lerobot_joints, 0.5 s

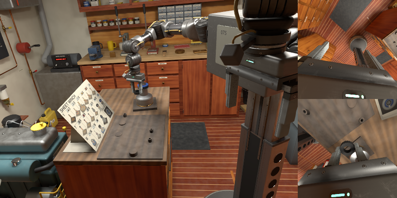R joints 69 80 -84 103 -77 -7 -106, 378 -556 185, 0 0 -100, 63 -78 0, 42. L joints -23 142 28 100 -73 45 131, 466 428 543, 0 0 -100, 0 -100 0, 110. Torso joints 934. Base. Camera 772 694 771, -31 -84 -44, -92 39 -9
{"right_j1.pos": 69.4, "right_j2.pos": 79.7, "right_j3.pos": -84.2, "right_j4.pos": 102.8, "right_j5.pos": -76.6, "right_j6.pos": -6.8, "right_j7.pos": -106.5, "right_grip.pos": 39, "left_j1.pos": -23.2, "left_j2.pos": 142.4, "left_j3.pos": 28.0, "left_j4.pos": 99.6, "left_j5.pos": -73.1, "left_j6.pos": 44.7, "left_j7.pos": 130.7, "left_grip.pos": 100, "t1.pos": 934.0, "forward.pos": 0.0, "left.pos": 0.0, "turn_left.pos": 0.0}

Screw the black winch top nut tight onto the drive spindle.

{"right_j1.pos": 69.9, "right_j2.pos": 92.4, "right_j3.pos": -81.5, "right_j4.pos": 98.3, "right_j5.pos": -78.5, "right_j6.pos": -0.9, "right_j7.pos": -122.9, "right_grip.pos": 33, "left_j1.pos": -23.3, "left_j2.pos": 142.4, "left_j3.pos": 27.9, "left_j4.pos": 99.6, "left_j5.pos": -73.1, "left_j6.pos": 44.7, "left_j7.pos": 130.6, "left_grip.pos": 100, "t1.pos": 934.0, "forward.pos": 0.0, "left.pos": 0.0, "turn_left.pos": 0.0}
